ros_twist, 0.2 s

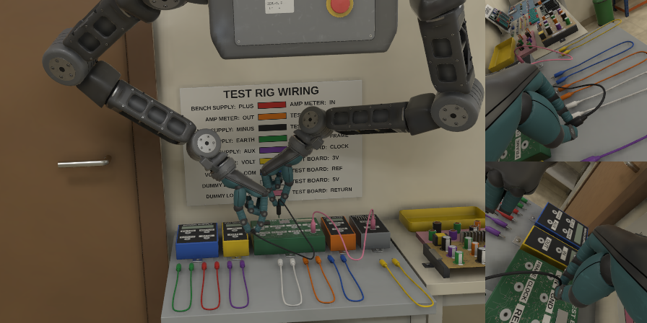R 352 22 115, -1 0 -100, 10 100 -1, 0, tips 15 37 124, 16 53 125, 6 45 64, -10 42 57. L 202 93 100, -16 0 -99, -4 100 0, 0, tips 15 -35 124, 16 -57 125, 7 -45 63, -10 -43 55. Base. Camera -1296 153 610, 97 -3 -23, -4 -100 -4

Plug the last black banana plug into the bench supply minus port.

right_twist: {linear: {x: 0.002, y: 0.002, z: -0.018}, angular: {x: 0.00, y: 0.00, z: 0.00}}
right_gripper: {position: 0.000}
right_thumb: {thumb_x: 0.000, thumb_y: 0.000, thumb_z: 0.000}
right_index: {index_x: 0.000, index_y: 0.000, index_z: 0.000}
right_middle: {middle_x: 0.000, middle_y: 0.000, middle_z: 0.000}
right_ring: {ring_x: 0.000, ring_y: 0.000, ring_z: 0.000}
left_twist: {linear: {x: -0.047, y: 0.072, z: 0.102}, angular: {x: -0.02, y: 0.51, z: -0.03}}
left_gripper: {position: 0.000}
left_thumb: {thumb_x: 0.000, thumb_y: 0.000, thumb_z: 0.000}
left_index: {index_x: 0.000, index_y: 0.000, index_z: 0.000}
left_middle: {middle_x: 0.000, middle_y: 0.000, middle_z: 0.000}
left_ring: {ring_x: 0.000, ring_y: 0.000, ring_z: 0.000}
cmd_vel: {linear: {x: 0.000, y: 0.000}, angular: {z: 0.00}}
